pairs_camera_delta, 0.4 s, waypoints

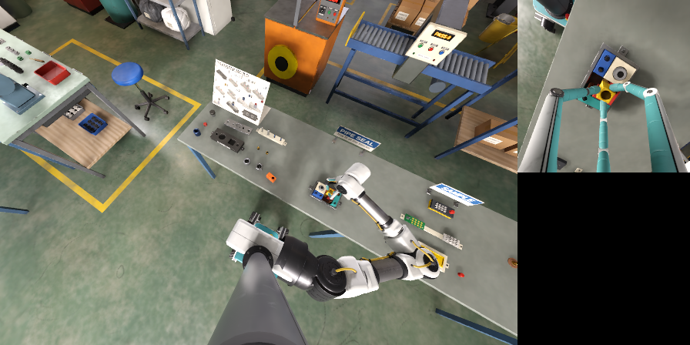R 412 112 990, 1 36 93, 51 -80 30, 22, tips 0 -13 198, 17 10 199, -17 10 199. Base. Camera 1066, -1 -36 -93

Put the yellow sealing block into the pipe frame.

position x=+0 y=+2 z=+6 rotation rx=+0.8 ry=+0.0 rz=-0.8 grip=-15 thumb thumb_x=+0 thumb_y=+13 thumb_z=-4 index index_x=-23 index_y=-12 index_z=-9 middle middle_x=+22 middle_y=-12 middle_z=-8 | base forward=+0 left=+0 turn_left=+0.0
